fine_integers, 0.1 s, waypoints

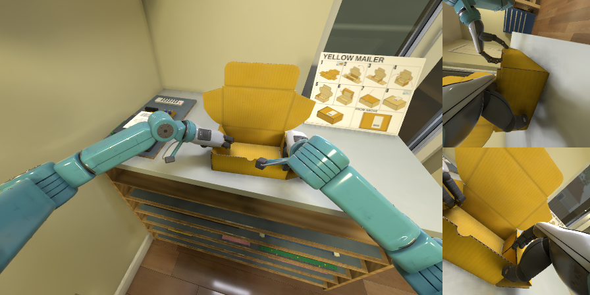R 547 -81 957, 31 -3 -95, 95 -6 31, 49, tips 15 16 124, 21 71 125, 3 88 124. L 599 137 913, 63 -10 -77, -6 98 -18, 34, tips 15 -25 123, 21 -73 125, 4 -74 125. Base. Head 14 43. Camera 168 20 1315, 71 18 -68, 25 -97 0
54739,-8095,95652,21145,19756,3056,4921,1500,1566,12414,2101,7132,12502,261,8841,12442,59887,13736,91284,-1477,24598,-1950,3368,1536,-2491,12343,2115,-7324,12485,413,-7394,12487,0,0,0,2513,7484

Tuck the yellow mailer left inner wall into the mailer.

54744,-8049,94803,21239,20015,2843,3523,1501,1818,12413,2099,7161,12503,418,8088,12499,59992,14106,90417,-1717,24744,-1906,2884,1530,-2820,12337,2123,-6872,12482,413,-7185,12459,-1,40,0,2616,7447
